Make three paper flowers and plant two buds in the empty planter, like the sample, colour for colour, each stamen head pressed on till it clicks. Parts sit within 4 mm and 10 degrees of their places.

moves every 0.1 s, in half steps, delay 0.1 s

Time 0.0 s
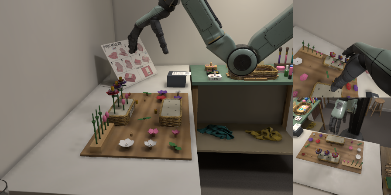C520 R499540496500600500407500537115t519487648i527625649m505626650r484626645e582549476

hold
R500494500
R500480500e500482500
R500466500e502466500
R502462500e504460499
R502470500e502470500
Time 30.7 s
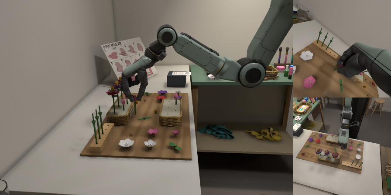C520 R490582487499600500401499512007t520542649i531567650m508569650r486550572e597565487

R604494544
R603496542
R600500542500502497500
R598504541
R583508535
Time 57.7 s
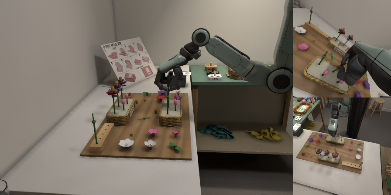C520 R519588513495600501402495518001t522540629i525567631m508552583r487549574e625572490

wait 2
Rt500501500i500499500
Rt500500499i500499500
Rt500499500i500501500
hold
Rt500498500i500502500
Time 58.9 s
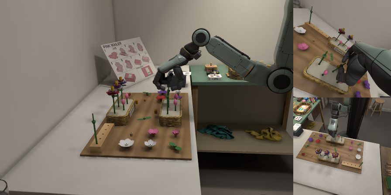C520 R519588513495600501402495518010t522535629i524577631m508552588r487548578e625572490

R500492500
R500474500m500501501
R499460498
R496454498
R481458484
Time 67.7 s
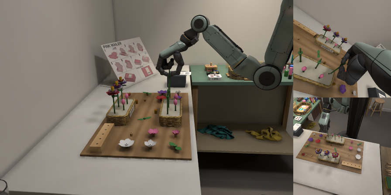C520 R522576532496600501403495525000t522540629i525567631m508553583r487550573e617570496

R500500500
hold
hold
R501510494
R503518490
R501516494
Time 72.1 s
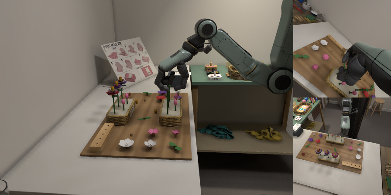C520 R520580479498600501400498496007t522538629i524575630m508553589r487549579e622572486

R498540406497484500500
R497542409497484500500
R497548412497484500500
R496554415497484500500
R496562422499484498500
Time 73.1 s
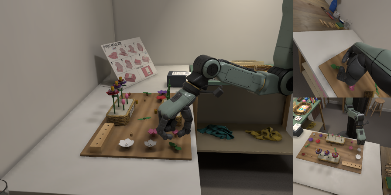C520 R519608443501600500404501471007t522538629i524575630m508553589r487549579e624572483

hold
hold
hold
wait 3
R498514501
R498528501
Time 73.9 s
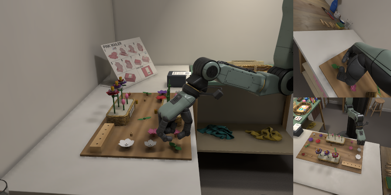C520 R518609443500600500404500471007t522538629i524575630m508553589r487549579e625572483

R500530500
R500520500
R500512500
hold
hold
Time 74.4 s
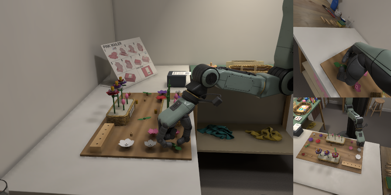C520 R518615443500600500404500471007t522538629i524575630m508553589r487549579e626572484

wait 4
Rt501503500i500497500
R503498500t500505500i500495500
hold
Rt500503500i500495500
Rt500502500i500495500
Rt500503500
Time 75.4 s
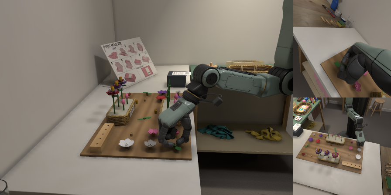C520 R518614443500600500404500471000t522543629i524569631m508553589r487549579e626572484

Rt500503500i500495500
Rt500500499i500499499
Rt501502498i501497498m500500497r500500498
Rm500500496r500500496
Rt501503498i501496498
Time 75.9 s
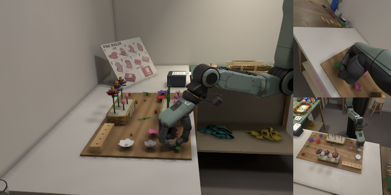C520 R518615443500600500404500471000t522543629i525567631m508553588r487549578e626572484

Rm500500496r500500497
Rm500500496r500500497
Rm500500496r500500497
hold
Rm500500498r500501498
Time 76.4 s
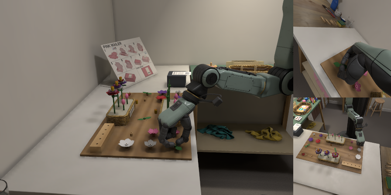C520 R518615443500600500404500471000t522543628i525567631m508553582r487549573e626572484

R500496500
R500488500
R500478500
R501468502501504502500
R501450509501508502500
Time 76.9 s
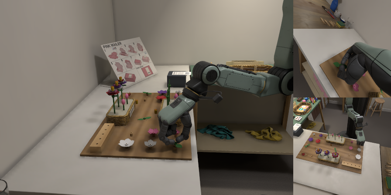C520 R518610443500600500404500472000t522543628i525567631m508553580r487550571e625572484

R501426519500514500500
R500412534499518498500
R501412550499518498500
R502420565500518500500
R502430579502518499500
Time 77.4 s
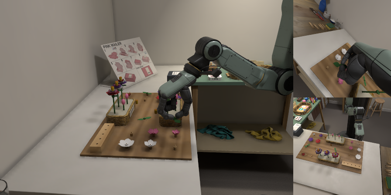C520 R519588454499600499401499487000t522543628i525567631m508553580r487550571e622571483

R502440589502520499500
R503450595502520499500
R503460598502518499500
R502466601502518499500
R502472604502520499500
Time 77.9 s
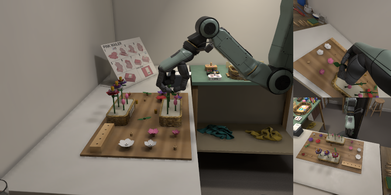C520 R520575480499600499400499505000t522543628i525567631m508553580r487550571e618571486

R504478607502520499500
R504482607502520499500
R503486608502520499500
R503492608502518499500
R503498608503518500500
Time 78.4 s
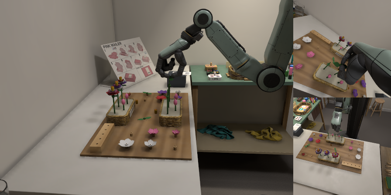C520 R521571509500600499403500523000t522543628i525567631m508553580r487550571e614570492

R503502605503520500500
R504506600502518499500
R504512585502516499500
R501516560503512500500
R500514534503508500500
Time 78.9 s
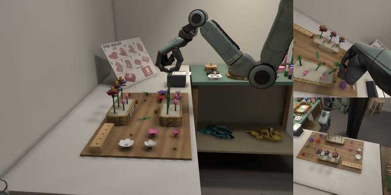C520 R522573534500600499407500537000t522543628i525567631m508553580r487550571e612569498

R502508513
R501502502
hold
hold
hold
hold
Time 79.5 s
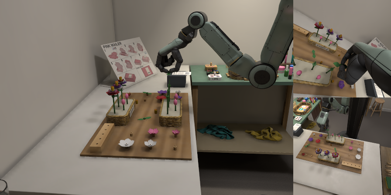C520 R522574535500600500408500539000t522543628i525567631m508553580r487550571e612569498

hold
R501508487
R503518476
R503524480
R501524492
R500520500
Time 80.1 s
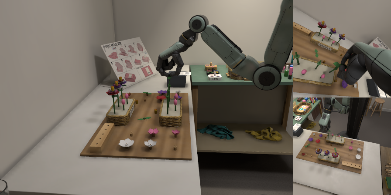C520 R522578531500600500408500539000t522543628i525567631m508553580r487550571e616570495

R500518500
R500520503
R500524503
R500524503
R500522503
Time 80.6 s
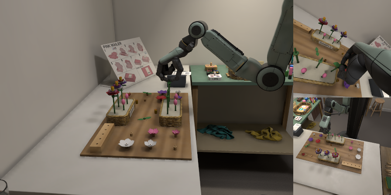C520 R522584532500600500408500539000t522543628i525567631m508553580r487550571e619571494

R498512501
hold
R500500500
hold
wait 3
Rt500502500i500498499
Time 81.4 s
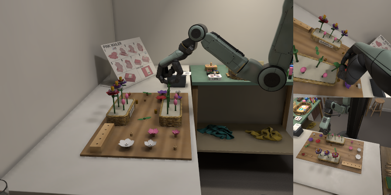C520 R522586532500600500408500539000t522543628i525567631m508553580r487550571e620571494

Rt499500500i500499500
Rt500499500i500501500
hold
Rt501498500i500502500
Rt500496500i499506500m500500504r500499503
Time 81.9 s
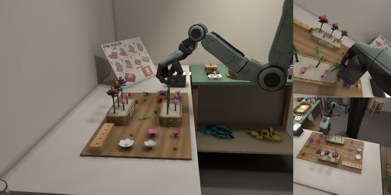C520 R522586532500600500408500539000t522542629i525568631m508553580r487550571e620571494

Rt500496500i499506500m500500506r500499506
Rt500498500m500500507r500499506
Rm500500503r500500505
Rm500500503r500500503
R500490500m500500502
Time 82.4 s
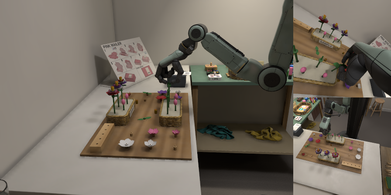C520 R522586532500600500408500539005t522539629i524574631m508552587r487549578e620571494

R500474500
R499464498500502500500m500500501
R494460495500506500500
R482466485500514500500
R463480472500526500500
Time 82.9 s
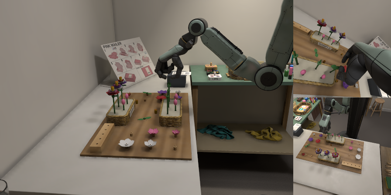C520 R521578531499600500409499542005t522539629i524574631m508552589r487549579e614570495

R451498461499532498500
R447510456500534500500
R450518457500534500500
R452524460500534500500
R456532462500534500500
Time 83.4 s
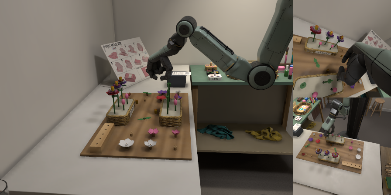C520 R508579521500600500427500568005t522539629i524574631m508552589r487549579e604567491

R459538465501534502500
R461544469501534502500
R466550473500534500500
R471556476500534500500
R476558480500534500500
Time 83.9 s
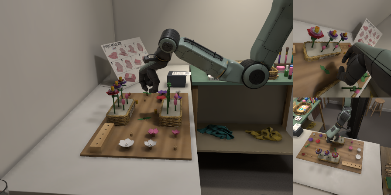C520 R497592512500600500453500588005t522539629i524574631m508552589r487549579e595564486

R481560484498534501500
R488564489498534501500
R493558493501530502500
R497548495501526502500
R499532498500518500500
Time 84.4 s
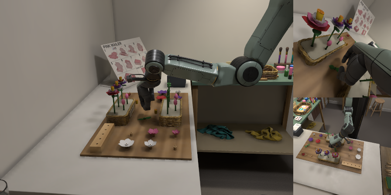C520 R493608509500600501482499598005t522539629i524574631m508552589r487549579e588561484

hold
hold
hold
R500500500
hold
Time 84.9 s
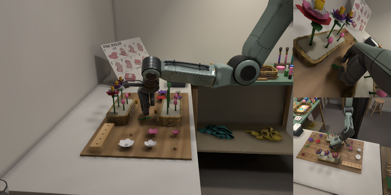C520 R493611508500600500488500599005t522539629i524574631m508552589r487549579e587560484

hold
hold
R500514500t500501500i500499500
R500528500
R500530500
R500522500
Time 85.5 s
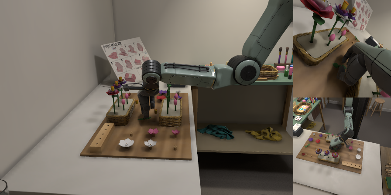C520 R493616508500600500488500599004t523539629i524573631m508552589r487549579e587560484

R500512500
hold
hold
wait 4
Rt499503500i500496500
Rt500504500i501495500
